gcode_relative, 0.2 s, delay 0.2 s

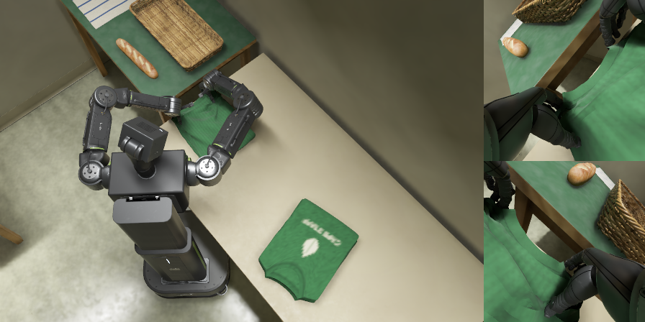R 588 -178 20, -20 -15 -97, 77 59 -25, 71, tips 12 0 106, 18 81 107, 3 85 106, -11 81 102, -23 82 89. L 479 -36 21, -22 -12 -97, -86 -45 25, 56, tips 12 -10 107, 17 -77 107, 3 -82 105, -11 -80 102, -23 -80 89. Base. Camera -622 -381 2030, 40 3 -92, -3 -100 -4

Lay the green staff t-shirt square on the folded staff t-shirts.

T1 G91 G1 X-0.1 Y-0.1 Z0.6 A-1.3 B1.8 C-0.5 S49.3
T1 M100 (thumb) -0.1 2.2 -0.4
T1 M100 (index) 0.0 -2.1 -0.6
T1 M100 (middle) 0.1 -1.4 -0.6
T1 M100 (ring) 0.0 -0.9 0.0
T2 G91 G1 X1.2 Y0.1 Z1.2 A-1.0 B2.0 C0.3 S51.2
T2 M100 (thumb) 0.5 -3.9 -0.6
T2 M100 (index) 0.0 2.6 0.5
T2 M100 (middle) 0.0 1.6 0.0
T2 M100 (ring) 0.0 1.0 0.0
